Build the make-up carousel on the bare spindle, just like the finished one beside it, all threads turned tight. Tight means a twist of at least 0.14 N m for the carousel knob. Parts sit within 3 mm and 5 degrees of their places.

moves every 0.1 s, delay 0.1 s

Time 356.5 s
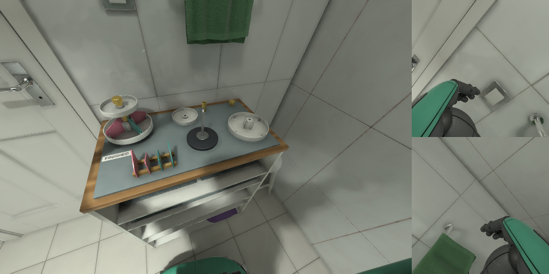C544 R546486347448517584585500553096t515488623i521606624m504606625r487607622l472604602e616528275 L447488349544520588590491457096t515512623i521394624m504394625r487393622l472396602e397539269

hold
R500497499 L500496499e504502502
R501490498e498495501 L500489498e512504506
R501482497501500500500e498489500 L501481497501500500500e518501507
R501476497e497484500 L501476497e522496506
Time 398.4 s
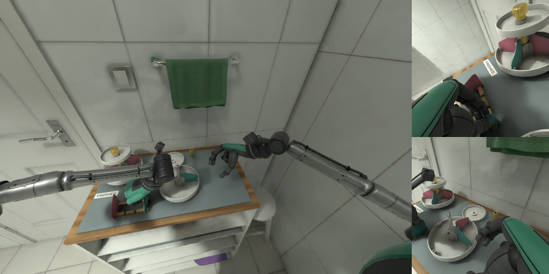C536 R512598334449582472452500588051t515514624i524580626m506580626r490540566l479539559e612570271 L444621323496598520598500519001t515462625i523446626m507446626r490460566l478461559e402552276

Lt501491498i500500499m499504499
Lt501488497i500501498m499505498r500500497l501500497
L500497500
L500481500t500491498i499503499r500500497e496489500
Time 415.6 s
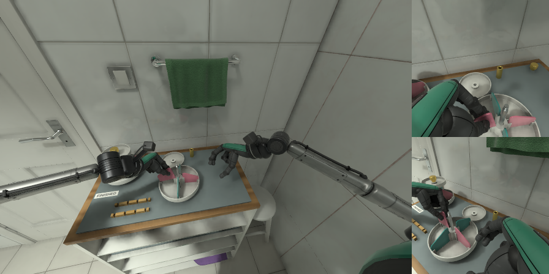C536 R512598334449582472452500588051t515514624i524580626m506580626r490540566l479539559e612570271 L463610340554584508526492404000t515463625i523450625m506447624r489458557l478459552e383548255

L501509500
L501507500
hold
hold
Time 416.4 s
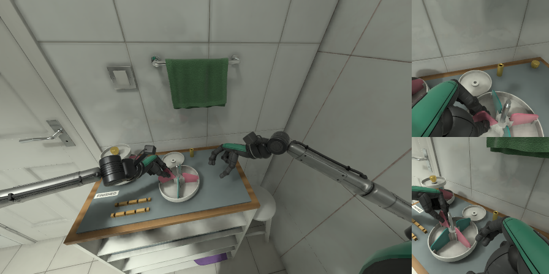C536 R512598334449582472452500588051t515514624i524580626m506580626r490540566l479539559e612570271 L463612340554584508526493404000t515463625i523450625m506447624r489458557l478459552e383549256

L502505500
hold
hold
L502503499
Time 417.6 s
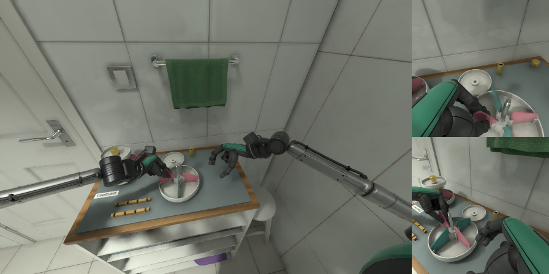C536 R512598334449582472452500588051t515514624i524580626m506580626r490540566l479539559e612570271 L463611340554584508526492404000t515463625i523450625m506447624r489458557l478459552e383548255

L500473500e498487499
L500478500e498489499
L500484500e499491500
L500491500
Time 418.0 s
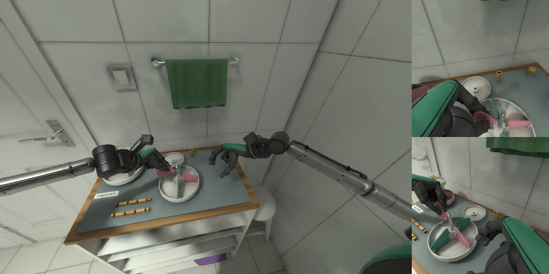C536 R512598334449582472452500588051t515514624i524580626m506580626r490540566l479539559e612570271 L463602340554584508526493404000t515463625i523450626m506447624r489458557l478459552e382544255

hold
hold
hold
L500495500
L501489500498500504500
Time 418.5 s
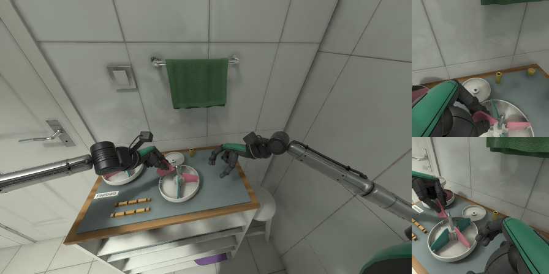C536 R512598334449582472452500588051t515514624i524580626m506580626r490540566l479539559e612570271 L463600340554584508526492404000t515463625i523450626m506447624r489458557l478459552e382543255

L508483503490505521500
L515482504483511536500
L514487503486510530500
L507497501
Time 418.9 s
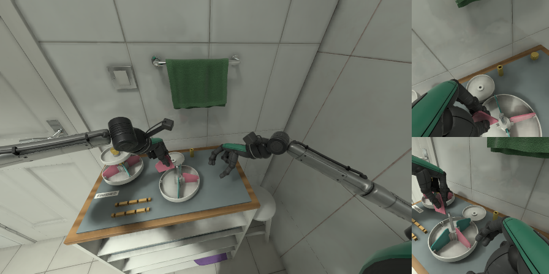C536 R512598334449582472452500588051t515514624i524580626m506580626r490540566l479539559e612570271 L466595341522597489520485403000t515463625i523450626m506447624r489458557l478459552e392534269

hold
L498500498500500500500
Lt502491497m500503499
hold
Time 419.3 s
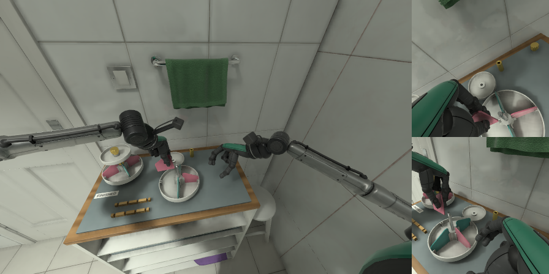C536 R512598334449582472452500588051t515514624i524580626m506580626r490540566l479539559e612570271 L466595341520597488520484403000t515463624i523450626m506447624r489458557l478459552e393534271

hold
hold
hold
hold
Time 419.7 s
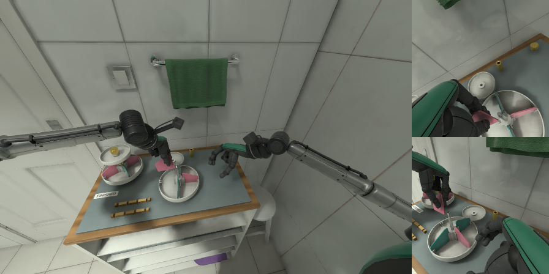C536 R512598334449582472452500588051t515514624i524580626m506580626r490540566l479539559e612570271 L466595340520597488520484403000t515463624i524450626m506447624r489458557l478459552e393534270

L501500500
L501500500
hold
hold
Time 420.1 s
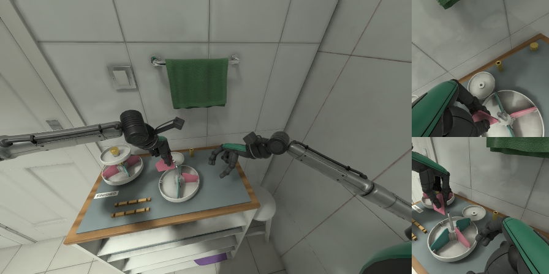C536 R512598334449582472452500588051t515514624i524580626m506580626r490540566l479539559e612570271 L466595341520597488520484403000t515463624i524450626m506447624r489458557l478459552e393534270

L500500499500500501500
L501502498
L501503499501501501500
L500505500
L499506500
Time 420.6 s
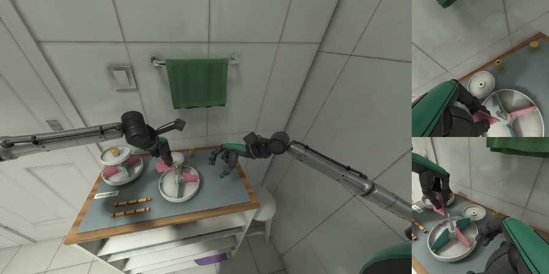C536 R512598334449582472452500588051t515514624i524580626m506580626r490540566l479539559e612570271 L467596340518598489520485403000t516463624i524450626m506447624r489458557l478459552e393535271

L500508500e501500501
L500509500
L501508500
L500505499
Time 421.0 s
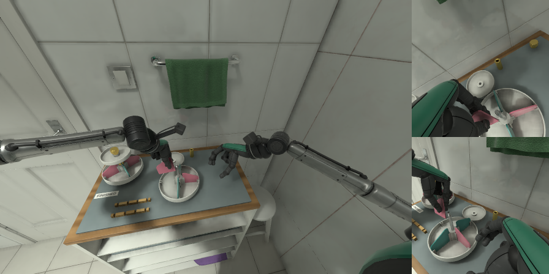C536 R512598334449582472452500588051t515514624i524580626m506580626r490540566l479539559e612570271 L467599340518598489520485403000t516463624i524450626m506447624r489458557l478459552e394535271

L500502500
hold
hold
hold
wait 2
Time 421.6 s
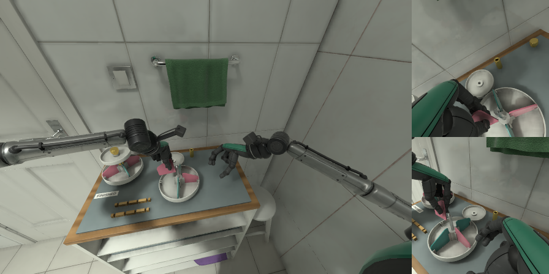C536 R512598334449582472452500588051t515514624i524580626m506580626r490540566l479539559e612570271 L467600340518598489520485403000t516463624i524449626m506447624r489458557l478459552e394536271

L499499499
Lt500492497i500501499
hold
hold
L503501500500501501500
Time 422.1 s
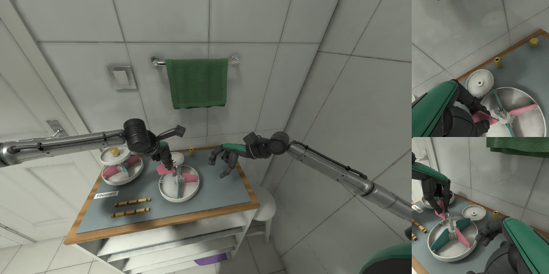C536 R512598334449582472452500588051t515514624i524580626m506580626r490540566l479539559e612570271 L466600340518598489520485403000t515463624i524450625m506447624r489458557l478459552e394536271

L505503499501502502500
L504504499
L501505500
L500507500
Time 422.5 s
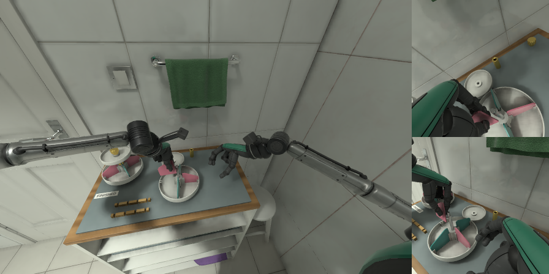C536 R512598334449582472452500588051t515514624i524580626m506580626r490540566l479539559e612570271 L468602340516598489518486403000t515463624i524451625m506447624r489458557l478459552e394536272

L500509500
L500510500
L500509500
L500508500
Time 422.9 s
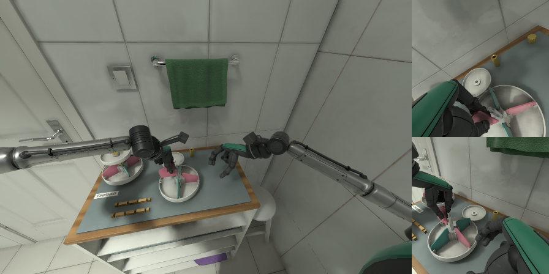C536 R512598334449582472452500588051t515514624i524580626m506580626r490540566l479539559e612570271 L468606340516598489518486403000t515463624i524451625m506447624r489458557l478459552e395538272

L500506500
hold
hold
hold
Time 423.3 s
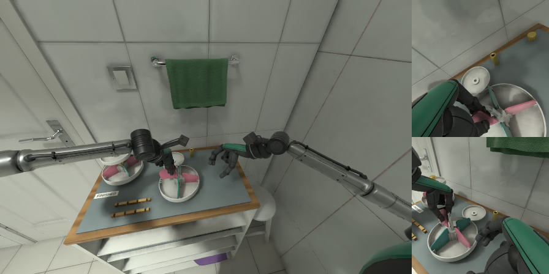C536 R512598334449582472452500588051t515514624i524580626m506580626r490540566l479539559e612570271 L468608340517598489518486403000t515463624i524451625m506447624r489458557l478459552e395539272

L500500500
L499501500
hold
L500501500
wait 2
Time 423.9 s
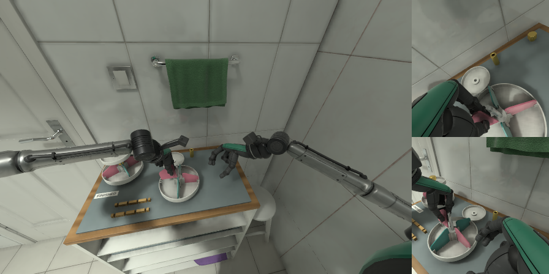C536 R512598334449582472452500588051t515514624i524580626m506580626r490540566l479539559e612570271 L468608340516598489518486403000t515463624i524451625m506447624r489458557l478459552e395539272

hold
L500500499t502491498
L500501499
L499502500
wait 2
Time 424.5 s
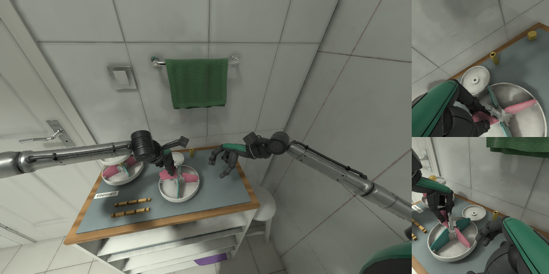C536 R512598334449582472452500588051t515514624i524580626m506580626r490540566l479539559e612570271 L467609340516598489518486403000t515463625i524450625m506447624r489458557l478459552e395540272

hold
L501492499
L501484499e500490500
L500478500
L500478500
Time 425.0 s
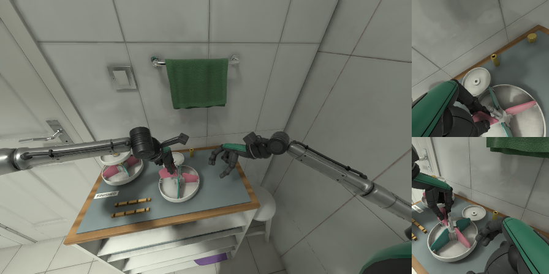C536 R512598334449582472452500588051t515514624i524580626m506580626r490540566l479539559e612570271 L467604340516598490518487403000t515463625i524450625m506447624r489458557l478459552e395537272

L500479500
L500480500
L500485500
L500490500
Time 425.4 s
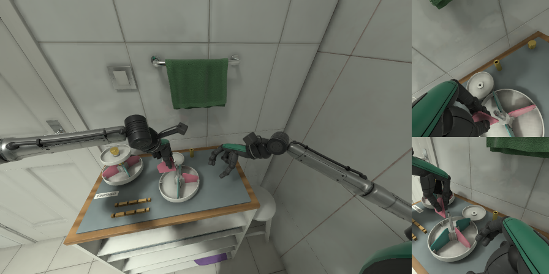C536 R512598334449582472452500588051t515514624i524580626m506580626r490540566l479539559e612570271 L468596340517598490518487403000t515463625i524450625m506447624r489458557l478459552e394534271

L500495500
hold
hold
hold
L498502499
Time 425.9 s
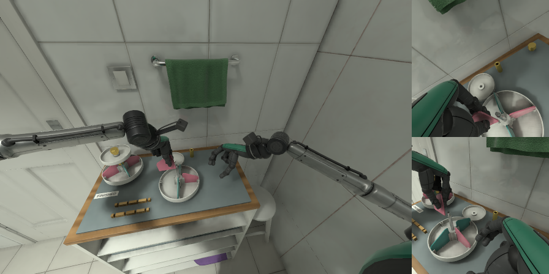C536 R512598334449582472452500588051t515514624i524580626m506580626r490540566l479539559e612570271 L468595340517598489518486403000t515463625i524450625m506447624r489458557l478459552e394533271

L497504499499500500500
L498505500
L500504500
L500506500
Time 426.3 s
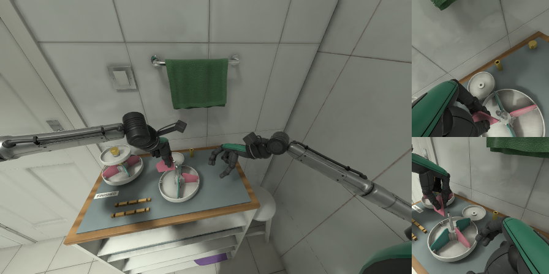C536 R512598334449582472452500588051t515514624i524580626m506580626r490540566l479539559e612570271 L467596340517598488518485403000t515463625i524450625m506447624r489458557l478459552e394534271

L500508500
L500509500
L501508500
hold
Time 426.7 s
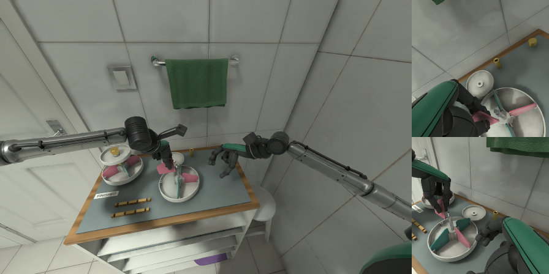C536 R512598334449582472452500588051t515514624i524580626m506580626r490540566l479539559e612570271 L467600340516598488518485403000t515463625i524450625m506447624r489458557l478459552e394536272

hold
L500500500
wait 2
L501501500
L502503500
L501505500
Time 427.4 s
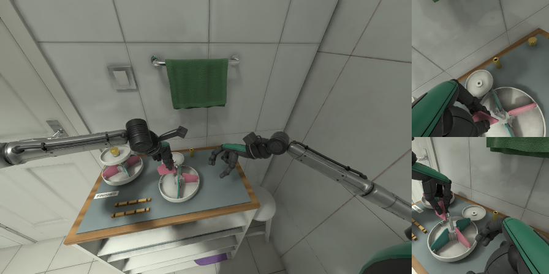C536 R512598334449582472452500588051t515514624i524580626m506580626r490540566l479539559e612570271 L467601340517598489518486403000t515463625i524450625m506447624r489458557l478459552e395536272

L500505500
L500507500e501499501
L500509500
L500509500
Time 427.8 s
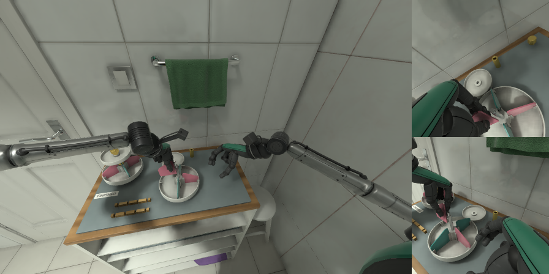C536 R512598334449582472452500588051t515514624i524580626m506580626r490540566l479539559e612570271 L467604340516598488518485403000t515463625i524450625m506447624r489458557l478459552e395537272

L500509500
L500508500
L500506500
L500503500
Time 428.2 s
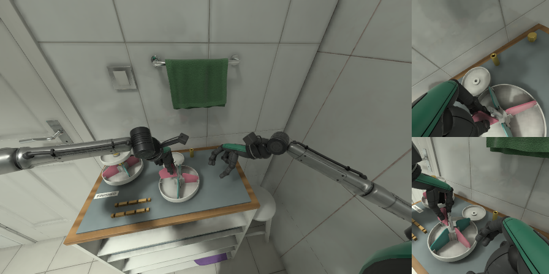C536 R512598334449582472452500588051t515514624i524580626m506580626r490540566l479539559e612570271 L467607340517598488518485403000t515463625i524450625m506447624r489458557l478459552e395538273

hold
hold
hold
L497501500507499508500
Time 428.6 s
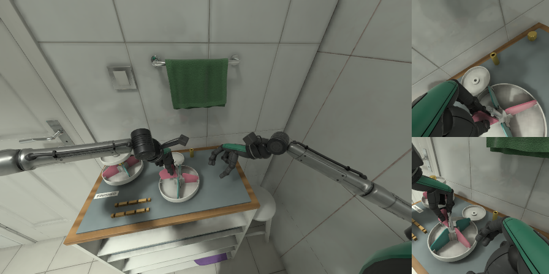C536 R512598334449582472452500588051t515514624i524580626m506580626r490540566l479539559e612570271 L467608340516598489518486403000t515463625i524450626m506447624r489458557l478459552e395539273

L495502500513498515500
L497502500512498514500
L499503500507499508500
hold
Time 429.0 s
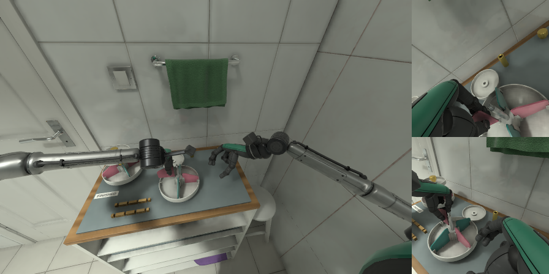C536 R512598334449582472452500588051t515514624i524580626m506580626r490540566l479539559e612570271 L465609341500600503521503402000t515463625i524450626m506447624r489458557l478459552e398539275

hold
hold
hold
L501501500
L501503501499501501500
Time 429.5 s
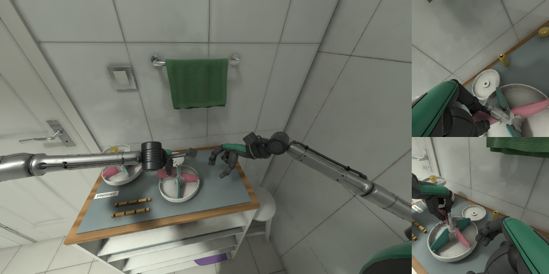C536 R512598334449582472452500588051t515514624i524580626m506580626r490540566l479539559e612570271 L465609341500600503521503402000t515463625i524450626m506447624r489458557l478459552e398539275

L500504501
L500504500
L500506499
L500507500
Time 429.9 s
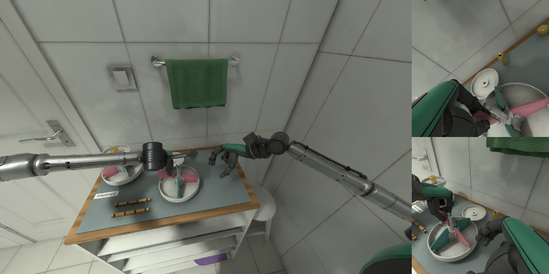C536 R512598334449582472452500588051t515514624i524580626m506580626r490540566l479539559e612570271 L465611341499600502520503402000t515463625i524450626m506447624r489458557l478459552e398540275

L500509500
L501509500e502501502
L501506500
L500502500
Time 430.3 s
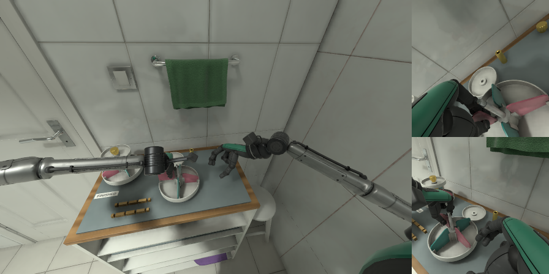C536 R512598334449582472452500588051t515514624i524580626m506580626r490540566l479539559e612570271 L466615341499600503520503402000t515463625i524450626m506447624r489458557l478459552e399540276

hold
hold
L499500499500500497500
L498501500501500494500
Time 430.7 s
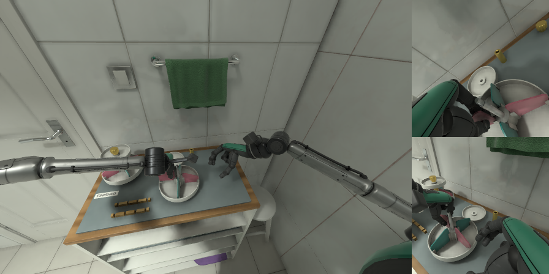C536 R512598334449582472452500588051t515514624i524580626m506580626r490540566l479539559e612570271 L466615341499600503520503402000t515463625i524450626m506447624r489458557l478459552e399540276

L497502500501500492500
L497502499501500493500
L498503499500500495500
L500504500500500498500
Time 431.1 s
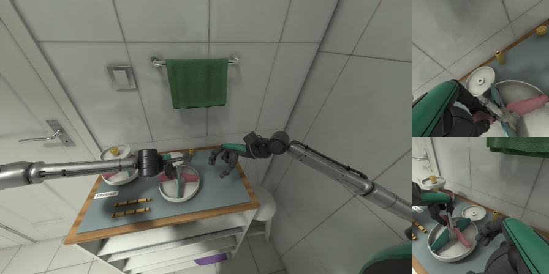C536 R512598334449582472452500588051t515514624i524580626m506580626r490540566l479539559e612570271 L465616341509600504521502402000t515463625i524450626m506447624r489458557l478459552e395542272

hold
hold
hold
Lt500491497i500498500
